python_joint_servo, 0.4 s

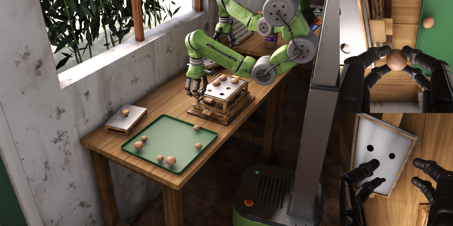R joints 30 -21 76 51 129 135 -65, 429 -397 130, 0 0 -100, -96 26 0, 54, tips 18 -35 147, 18 35 147, -18 35 147, -18 -35 147. L joints -3 -34 69 79 118 150 15, 410 181 139, 1 0 -100, 26 96 1, 17, tips 19 16 146, 18 -16 146, -18 -17 146, -18 18 146. Torso joints 748. Base. Camera -37 1559 960, 33 -78 -54, -93 -36 -5
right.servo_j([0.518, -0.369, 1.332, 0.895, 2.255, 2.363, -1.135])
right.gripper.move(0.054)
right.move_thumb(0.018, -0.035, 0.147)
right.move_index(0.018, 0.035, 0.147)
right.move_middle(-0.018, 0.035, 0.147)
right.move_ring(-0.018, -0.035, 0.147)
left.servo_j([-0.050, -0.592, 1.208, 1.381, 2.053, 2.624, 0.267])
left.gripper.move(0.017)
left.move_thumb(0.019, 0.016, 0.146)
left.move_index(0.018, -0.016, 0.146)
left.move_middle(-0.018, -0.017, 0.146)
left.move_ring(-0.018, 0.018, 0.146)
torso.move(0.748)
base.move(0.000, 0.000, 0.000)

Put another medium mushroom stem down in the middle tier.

right.servo_j([0.518, -0.369, 1.332, 0.895, 2.256, 2.363, -1.135])
right.move_index(0.018, 0.034, 0.147)
right.move_ring(-0.018, -0.036, 0.147)
left.servo_j([-0.329, -0.775, 1.293, 1.524, 1.926, 2.777, 0.415])
left.gripper.move(0.002)
left.move_thumb(0.019, 0.013, 0.145)
left.move_index(0.018, -0.010, 0.144)
left.move_middle(-0.018, -0.010, 0.144)
left.move_ring(-0.018, 0.011, 0.144)
